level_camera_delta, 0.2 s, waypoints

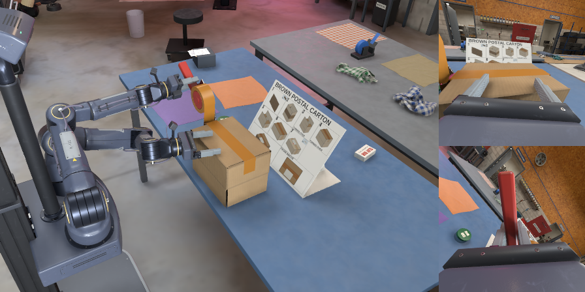R -94 793 1455, 86 0 51, 27 -85 -45, 22. L -15 879 1163, 96 4 27, 27 0 -96, 100. Base. Camera 1083, 0 61 79, 100 -1 0

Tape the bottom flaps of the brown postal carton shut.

R502507498497500498478 L501510500499500504501 B500500500
